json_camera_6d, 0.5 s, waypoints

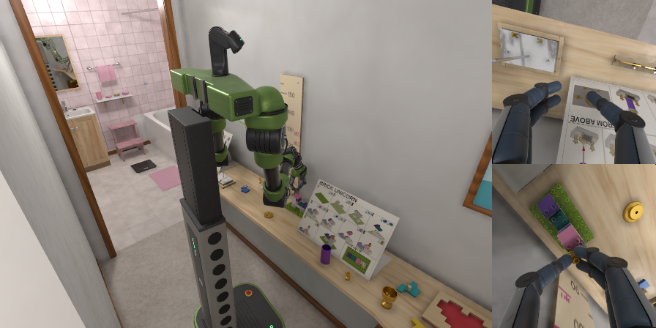R 294 142 1614, -4 88 46, -99 4 -16, 3, tips 0 -11 144, 12 8 146, -12 10 146. L -229 -74 2001, 5 88 47, -70 -31 65, 37, tips 0 28 146, 12 -27 147, -12 -27 146. Base. Camera 1893, -5 -88 -47
{"right": {"position": [0.294, 0.142, 1.614], "rotation": [0.160, 0.465, -0.871, -0.986, 0.036, -0.162], "gripper": 0.003, "thumb": [0.000, -0.011, 0.144], "index": [0.012, 0.008, 0.146], "middle": [-0.012, 0.010, 0.146]}, "left": {"position": [-0.229, -0.074, 2.001], "rotation": [-0.714, 0.359, -0.601, -0.698, -0.308, 0.646], "gripper": 0.037, "thumb": [0.000, 0.028, 0.146], "index": [0.012, -0.027, 0.147], "middle": [-0.012, -0.027, 0.146]}, "base": [0.000, 0.000, 0.000]}

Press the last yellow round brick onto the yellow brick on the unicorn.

{"right": {"position": [0.294, 0.146, 1.616], "rotation": [0.159, 0.465, -0.871, -0.986, 0.035, -0.162], "gripper": 0.000, "thumb": [0.000, -0.012, 0.144], "index": [0.012, 0.007, 0.146], "middle": [-0.012, 0.009, 0.146]}, "left": {"position": [-0.229, -0.074, 2.001], "rotation": [-0.714, 0.359, -0.601, -0.698, -0.308, 0.646], "gripper": 0.037, "thumb": [0.000, 0.028, 0.146], "index": [0.012, -0.027, 0.147], "middle": [-0.012, -0.027, 0.146]}, "base": [0.000, 0.000, 0.000]}
